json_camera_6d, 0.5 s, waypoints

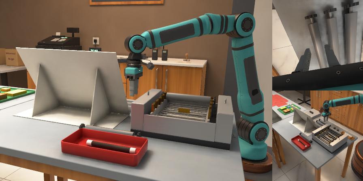R -11 10 1142, -3 98 21, -33 19 -93, 37. Camera 296, 3 -98 -21
{"arm": {"position": [-0.011, 0.010, 1.142], "rotation": [0.944, 0.096, -0.316, -0.329, 0.189, -0.925], "gripper": 0.037}}

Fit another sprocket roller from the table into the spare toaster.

{"arm": {"position": [-0.012, 0.055, 1.152], "rotation": [0.944, 0.096, -0.315, -0.328, 0.189, -0.925], "gripper": 0.037}}
